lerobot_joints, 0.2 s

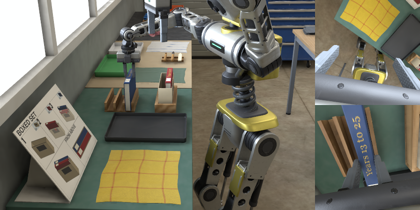R joints 71 96 -82 99 -90 78 -63, 326 -524 159, 0 0 -100, -92 40 0, 28. L joints 152 22 -120 82 -36 100 -132, 387 116 519, 0 0 -100, 0 -100 0, 110. Torso joints 465. Base. Camera 786 1311 826, -29 -87 -40, -95 32 -3
{"right_j1.pos": 70.9, "right_j2.pos": 95.7, "right_j3.pos": -82.2, "right_j4.pos": 99.0, "right_j5.pos": -90.1, "right_j6.pos": 78.5, "right_j7.pos": -63.2, "right_grip.pos": 25, "left_j1.pos": 152.1, "left_j2.pos": 22.2, "left_j3.pos": -120.4, "left_j4.pos": 81.9, "left_j5.pos": -35.6, "left_j6.pos": 99.5, "left_j7.pos": -131.6, "left_grip.pos": 100, "t1.pos": 465.3, "forward.pos": 0.0, "left.pos": 0.0, "turn_left.pos": 0.0}

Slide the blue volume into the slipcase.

{"right_j1.pos": 71.7, "right_j2.pos": 96.2, "right_j3.pos": -80.6, "right_j4.pos": 99.6, "right_j5.pos": -89.8, "right_j6.pos": 80.7, "right_j7.pos": -63.1, "right_grip.pos": 16, "left_j1.pos": 152.2, "left_j2.pos": 22.5, "left_j3.pos": -120.4, "left_j4.pos": 82.2, "left_j5.pos": -35.6, "left_j6.pos": 99.5, "left_j7.pos": -131.6, "left_grip.pos": 100, "t1.pos": 465.3, "forward.pos": -0.1, "left.pos": 0.0, "turn_left.pos": 0.0}
